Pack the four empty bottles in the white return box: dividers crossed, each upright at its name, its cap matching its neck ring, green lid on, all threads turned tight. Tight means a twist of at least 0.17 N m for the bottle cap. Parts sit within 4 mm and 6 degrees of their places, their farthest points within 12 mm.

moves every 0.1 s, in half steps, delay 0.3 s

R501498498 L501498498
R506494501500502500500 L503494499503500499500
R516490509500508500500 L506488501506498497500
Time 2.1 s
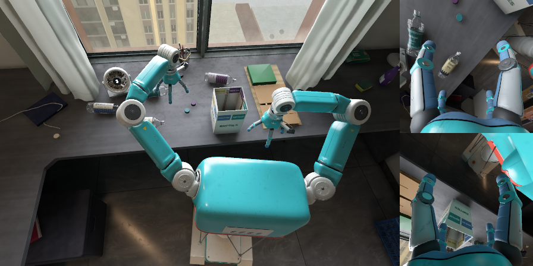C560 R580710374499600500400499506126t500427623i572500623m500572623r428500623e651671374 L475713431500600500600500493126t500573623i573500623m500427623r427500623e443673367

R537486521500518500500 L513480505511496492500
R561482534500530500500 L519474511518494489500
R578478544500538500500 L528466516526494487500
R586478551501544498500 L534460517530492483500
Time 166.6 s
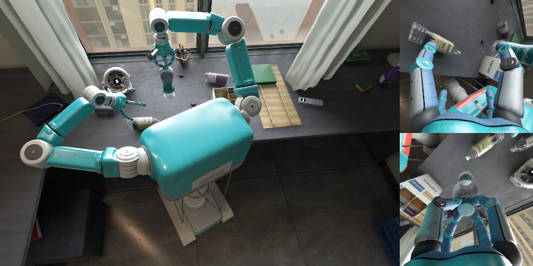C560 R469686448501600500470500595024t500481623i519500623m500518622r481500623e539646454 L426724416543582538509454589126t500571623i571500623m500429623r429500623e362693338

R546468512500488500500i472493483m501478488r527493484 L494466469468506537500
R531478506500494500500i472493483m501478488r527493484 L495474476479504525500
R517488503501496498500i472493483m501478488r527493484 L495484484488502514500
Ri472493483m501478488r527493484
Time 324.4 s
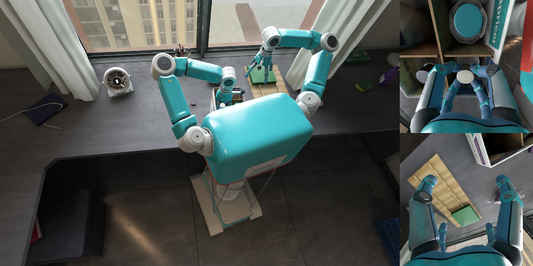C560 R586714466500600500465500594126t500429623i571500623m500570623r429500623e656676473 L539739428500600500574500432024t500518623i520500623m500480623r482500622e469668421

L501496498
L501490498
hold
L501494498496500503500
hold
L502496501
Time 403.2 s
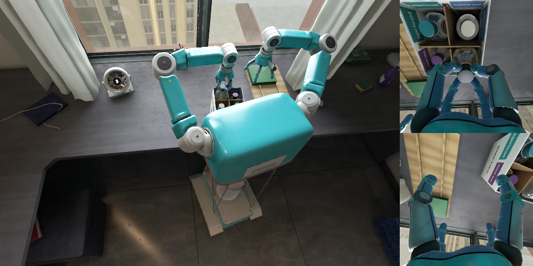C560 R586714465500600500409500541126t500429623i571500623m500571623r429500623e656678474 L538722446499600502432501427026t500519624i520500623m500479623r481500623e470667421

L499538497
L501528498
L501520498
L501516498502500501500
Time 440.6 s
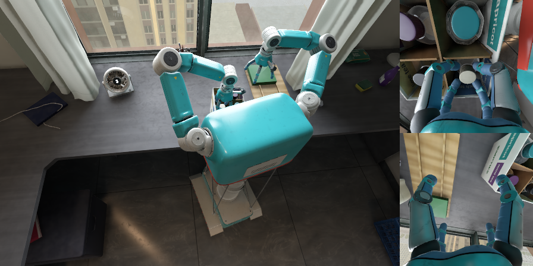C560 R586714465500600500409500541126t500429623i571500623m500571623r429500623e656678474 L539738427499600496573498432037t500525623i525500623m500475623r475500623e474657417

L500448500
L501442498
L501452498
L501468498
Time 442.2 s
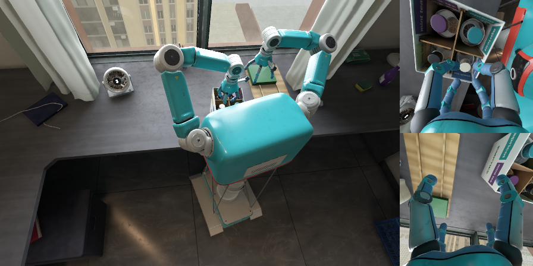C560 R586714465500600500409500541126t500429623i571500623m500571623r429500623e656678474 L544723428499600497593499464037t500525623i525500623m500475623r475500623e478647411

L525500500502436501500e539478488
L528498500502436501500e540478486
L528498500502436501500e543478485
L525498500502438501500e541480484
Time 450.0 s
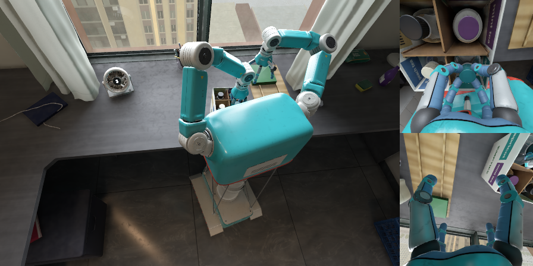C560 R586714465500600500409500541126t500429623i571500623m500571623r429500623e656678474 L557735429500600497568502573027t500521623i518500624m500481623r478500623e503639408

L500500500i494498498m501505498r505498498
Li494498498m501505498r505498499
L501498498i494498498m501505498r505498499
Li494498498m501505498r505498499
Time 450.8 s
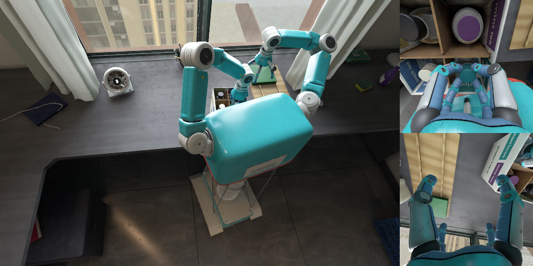C560 R586714465500600500409500541126t500429623i571500623m500571623r429500623e656678474 L557736429500600497568502573027t500521623i518500624m500481623r477500623e503640408

Li494498497m501505498r505498498
L500500500i494498497m501505498r505498498
Li494498498m501505498r505498498
Li494498498m501505498r505498498
Li494498498m501505498r505498498
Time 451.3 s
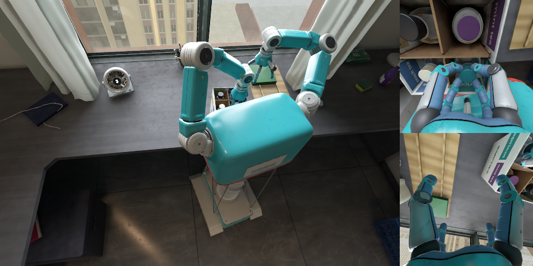C560 R586714465500600500409500541126t500429623i571500623m500571623r429500623e656678474 L557736429500600497568502573027t500521623i518500623m500481623r477500623e503640408

Li494498497m501505498r505498498
Li494499498m501504499r504498499
Lt500498499i497499499m501502499r502499499
Lt500501500i501500500m500499500r500500501
Lt500502500i502500500m500498500r498500500
Lt500503500i503500500m500497500r497500500
Lt500504500i503500500m500497500r496500500
Lt500503500i504500500m500497500r497500500
Lt500501500i505500500r501500500
Lm500498500
Lr502500500
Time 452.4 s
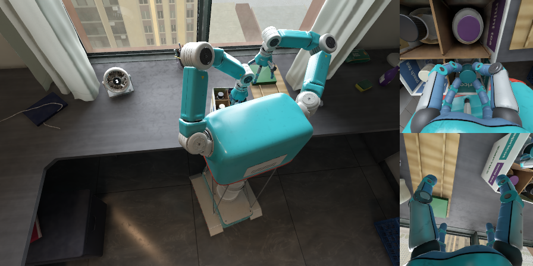C560 R586714465500600500409500541126t500429623i571500623m500571623r429500623e656678474 L557737429500600497568502573033t500524623i520500623m500478623r475500623e503640409

hold
hold
hold
hold
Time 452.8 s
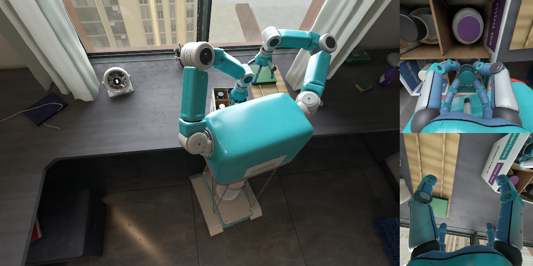C560 R586714465500600500409500541126t500429623i571500623m500571623r429500623e656678474 L557737429500600497568502573036t500525623i525500623m500476623r475500623e503640409

L499490497
L499480497
L501470498
L501460498
L501450498
L501442498
L501452498
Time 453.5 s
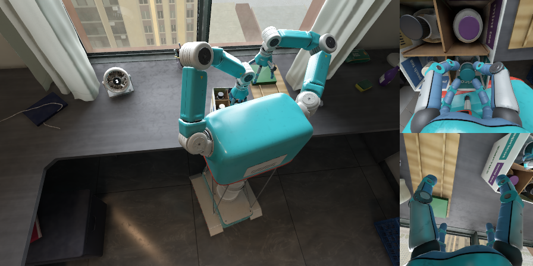C560 R586714465500600500409500541126t500429623i571500623m500571623r429500623e656678474 L557733429500600497568502573036t500525623i525500623m500475623r475500623e502639407

L501468498
L501484498
hold
hold
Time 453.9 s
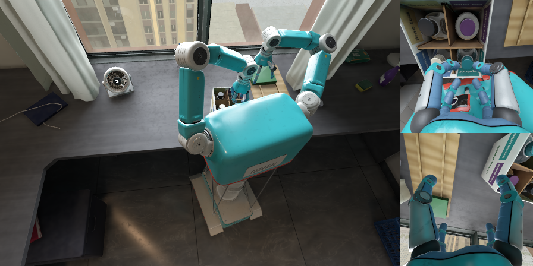C560 R586714465500600500409500541126t500429623i571500623m500571623r429500623e656678474 L557723429500600497568502573036t500525623i525500623m500475623r475500623e499636404

B500500499
B500500489
B500500472
B500500458
R504498497 B500498458
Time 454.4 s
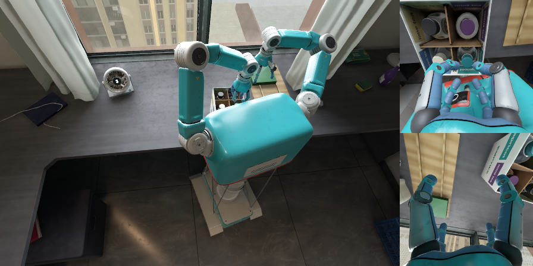C560 R586714465500600500409500541126t500429623i571500623m500571623r429500623e656678474 L557721428500600497568502573036t500525623i525500623m500475623r475500623e498636403

L502498501 B500497469
hold
R498496499 L498498499
hold
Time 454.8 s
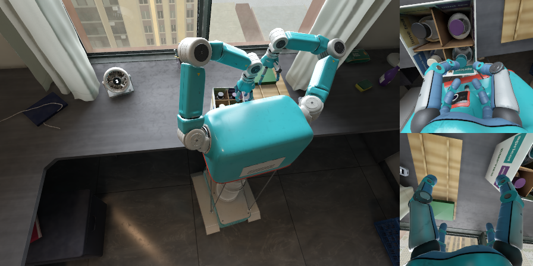C560 R594714462500600500413500549126t500429623i571500623m500571623r429500623e665678464 L562721429500600497575502566036t500525623i525500623m500475623r475500623e501636410

hold
hold
R504494514500496500500t500499500i501500500m500501500r499500500 L489492508501494498500t500501500i501500500m500498501r498500500 B500500500
R509494528500492500500t500498500i502500500m500502500r498500500 L477486517503484495500t500510500i510500500m500490501r490500500
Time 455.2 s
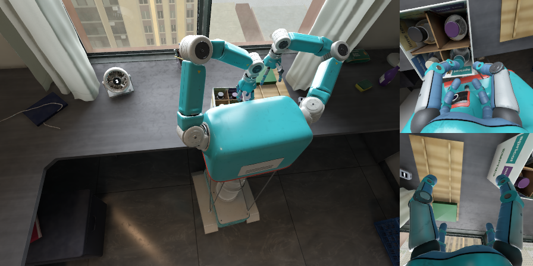C560 R596714462500600500414500552126t500429623i571500623m500571623r429500623e667678462 L563721429500600497576502564036t500525623i525500623m500475623r475500623e502636411

R518506554500488500500 L456482533504472489500m500490500r490500500
R526522576500482500500 L437480547505460482500
R529540587500478500500 L426486555505452480500
R529554587500478500500 L422492557503448479500m500498500
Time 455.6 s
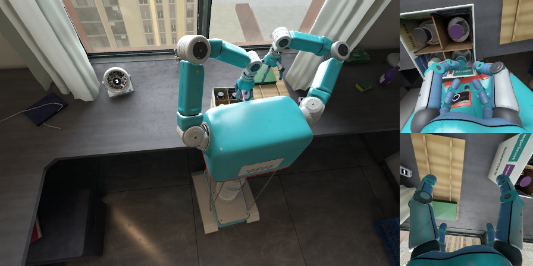C560 R597713465500600500413500549126t500428623i572500623m500572623r428500623e667679462 L561720431502600498573500569041t500527623i527500624m500473623r473500623e499635411

R528564585501478498500 L422496557502448476500
R526570581501478498500 L422500557500448475500
R523574577500478500500 L422506557498448476500e432518482
R524574576502480501500 L425510556496448475500
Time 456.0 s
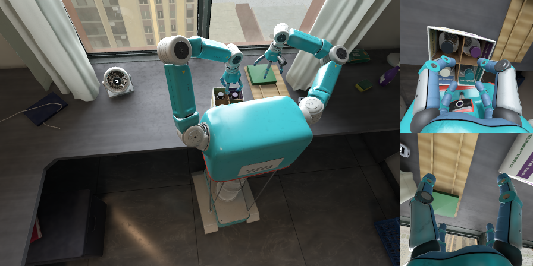C560 R603722483500600499407500536126t500427623i573500623m500573623r427500623e670686462 L547717443516599504545489589056t500535623i535500624m500466623r465500623e481635408

R527576575502480501500 L426512555494450474500
R523576573500480500500 L426514555493452471500
R522578572501480498500e480532512 L426516555492452470500
R523580570503480499500 L426520555487452470500
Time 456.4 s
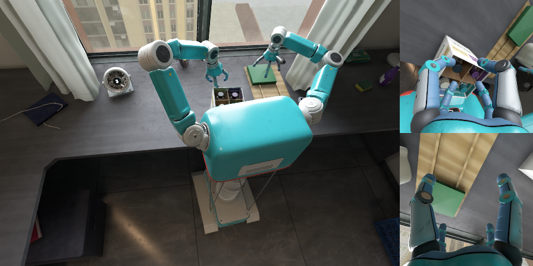C560 R609738501500600499402500521126t500427623i573500623m500573623r427500623e670695464 L530719456532594512504486599056t500535623i535500624m500465623r465500623e465639404

R524578571502480501500 L427522553485454469500
R524580568500480500500 L429526552485456469500
R521576565500480500500 L433530550485458469500
R519570559502482501500 L439530544484464471500
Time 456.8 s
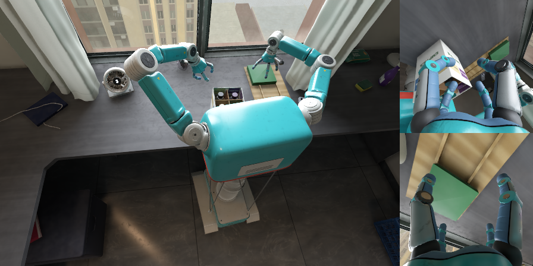C560 R614756517500600500400500506126t500427623i573500623m500573623r427500623e666703466 L515723468546586519466497594056t500535623i535500624m500465623r465500623e451649403

R515550543502488501500 L456524530487474479500
R510528526503492499500 L474516518492484486500
R505510512 L489506508
L497500501501498498500
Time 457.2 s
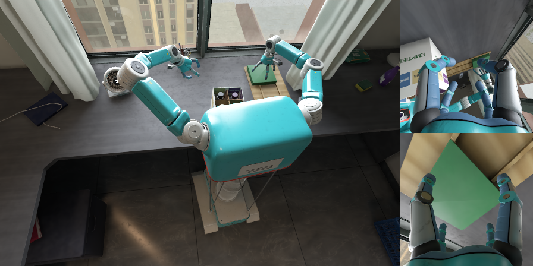C560 R618773532500600499400500492126t500427623i573500623m500573623r427500623e656712470 L500729480559577526441519579056t500535623i535500624m500465623r465500623e442662404

R499498497500500500500
R501496498
R501496498
hold
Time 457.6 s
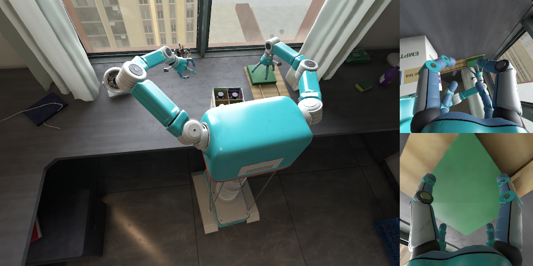C560 R620777535500600500401500488126t500427623i573500623m500573623r427500623e652715471 L497732483562574527437526573056t500535623i535500624m500465623r465500623e440666405

hold
Rt500498499i502500499m500502499r498500499
Rt500489495i511500495m500511495r489500495
Rt500478486i522500486m500522486r477500486
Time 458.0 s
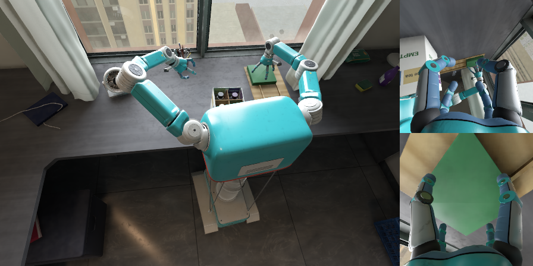C560 R620777535500600500401500488126t500427623i573500623m500573623r427500623e652715471 L497732483562574528437525573056t500535623i535500624m500465623r465500623e440665405

Rt500473479i527500479m500527479r472500479
Rt500478481i523500480m500522480r478500480
hold
hold
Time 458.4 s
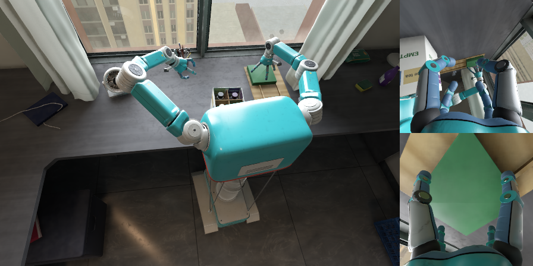C560 R620777535500600500401500488126t500417618i583500619m500584618r417500618e652715471 L497732482562574528437525573056t500535623i535500624m500465623r465500623e440665405

hold
hold
R500504500t500501501i498500502m500498502r498500498
R498510499t500505506i492500509m500492509r505500505
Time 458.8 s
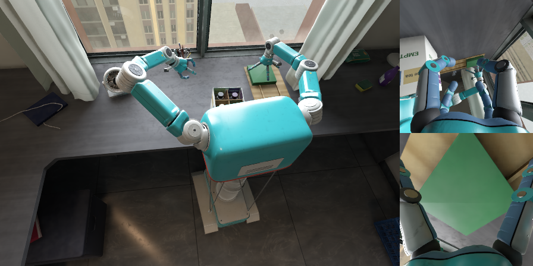C560 R620777535500600500401500488126t500396601i604500601m500604601r399500603e652715471 L497732482562574528437525573056t500535623i535500624m500465623r465500623e440665405

R497522501t500502502i498500503m500498503r499500500
R497530501t500506506i491500508m500491508r508500508
R497530498t500498498i501500499m500501499r501500500
R498524499t500503503i493500506m500493506r508500507
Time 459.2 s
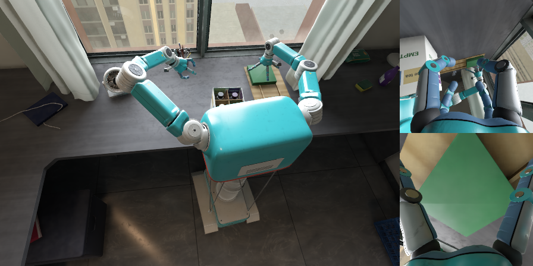C560 R620779536500600500401500488126t500397602i601500604m500601604r399500603e651715471 L497732482562574528437525573056t500535623i535500624m500465623r465500623e440665405

R500518500t500496496i506500494m500506494r494500494
R501516498i506500494
R501514498m500507493r490500490
R501512498r495500494
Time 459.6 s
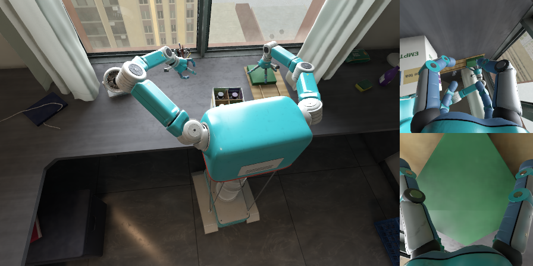C560 R619785536500600500401500488126t500400605i597500608m500597608r405500609e648719471 L497732483562574528437525573056t500535623i535500624m500465623r465500623e440665405

Rr498500498
hold
hold
R498498499
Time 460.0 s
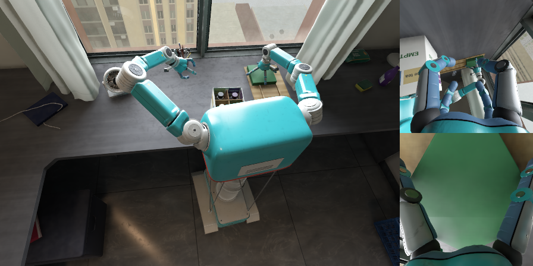C560 R619789536500600500401500488126t500398602i602500602m500602603r398500602e647721470 L497732483562574528437525573056t500535623i535500624m500465623r465500623e440665405

R498500499500502500500
hold
R501502498i499500501
R499502497
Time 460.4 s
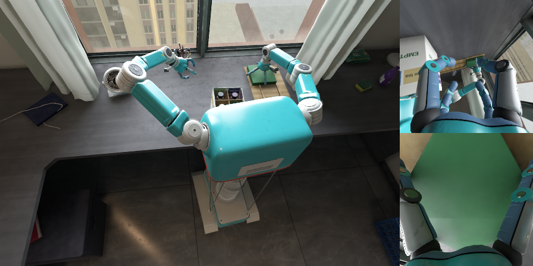C560 R619789536500600500401500488126t500397602i603500601m500603602r397500602e647721470 L497732482562574528437525573056t500535623i535500624m500465623r465500623e440665405

R497500498
R489500499
R481502496
R473502494
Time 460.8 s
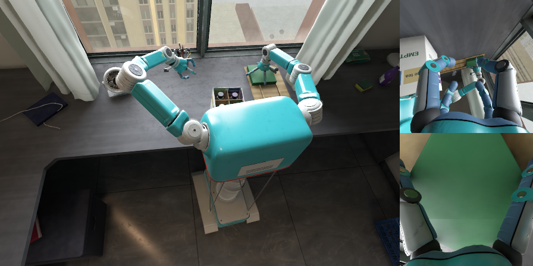C560 R619790536500600500401500489126t500397602i602500603m500603602r397500602e646721471 L497732482562574528437525573056t500535623i535500624m500465623r465500623e440665405

R468500496i501500499
R464500496t500501501
R466502495i501500499
R467502493r501500501
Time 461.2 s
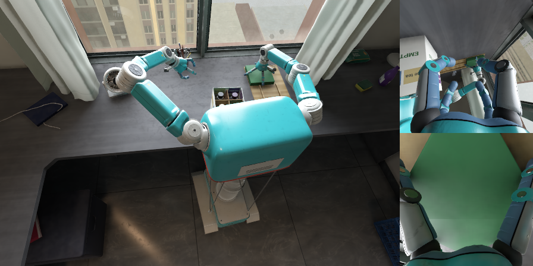C560 R614790535500600499401500489126t500397602i602500603m500603602r397500601e644721471 L497732482561574528437525573056t500535623i535500624m500465623r465500623e440665405

R466502495
R464502494m500499501
R464502494i499500501
R466502495r499500499
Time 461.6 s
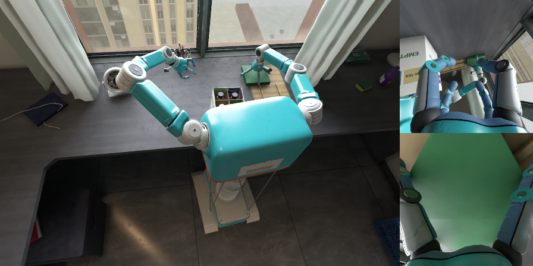C560 R607790535500600500401500489126t500398602i604500601m500603602r398500602e640722471 L497732482561574528437525573056t500535623i535500624m500465623r465500623e440665405

R464502494
R464502494t500499499m500501499r499500499
R464502494502500501500
R466502495m500501499
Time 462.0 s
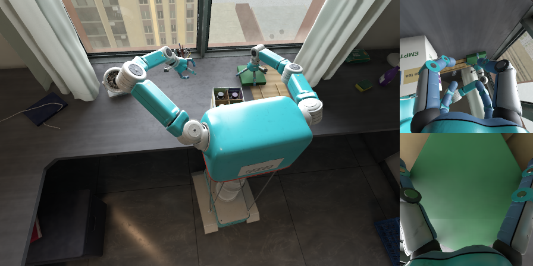C560 R600790534500600499401500489126t500398603i602500602m500601603r398500602e635722472 L497732482561574528437525573056t500535623i535500624m500465623r465500623e440665405

R466502495
R466502495
R464502494r501500501
R465502492
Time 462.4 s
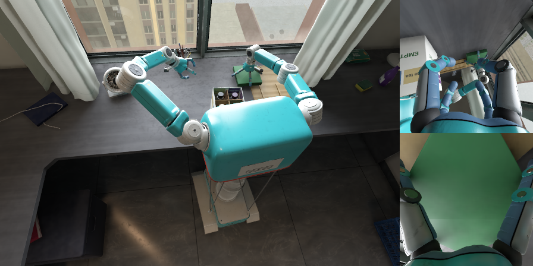C560 R592790533500600499401500489126t500397601i602500602m500603602r397500601e629722472 L497732482561574528437525573056t500535623i535500624m500465623r465500623e440665405

R466502490t500501501
R468502487
R471502482
R475502475
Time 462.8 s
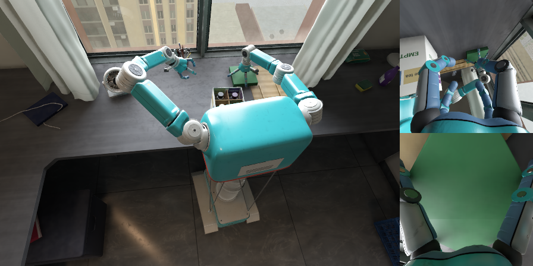C560 R585790532500600500401500489126t500397601i603500602m500603602r399500603e623722471 L497732482562574528437525573056t500535623i535500624m500465623r465500623e440665405

R480502470r498500498
R481502469
R483502470r499500499
R484502468
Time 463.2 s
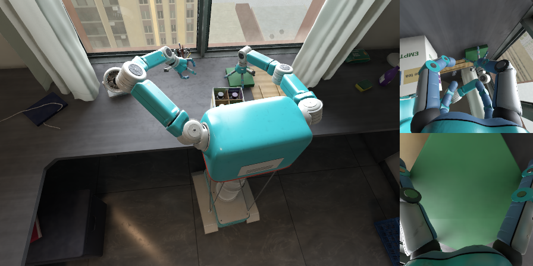C560 R579790528501600500401501489126t500398602i603500602m500603602r399500603e622723471 L497732482562574528437525573056t500535623i535500624m500465623r465500623e440665405

R484502468
R483500470t500499499
R483500470
R483500470
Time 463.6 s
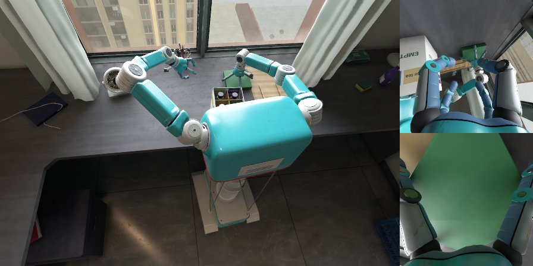C560 R575790521500600500401500489126t500398602i603500602m500603602r397500601e625724471 L497732482562574528437525573056t500535623i535500624m500465623r465500623e440665405

R485498469
R484500468
R483500470
R483500470t500501501
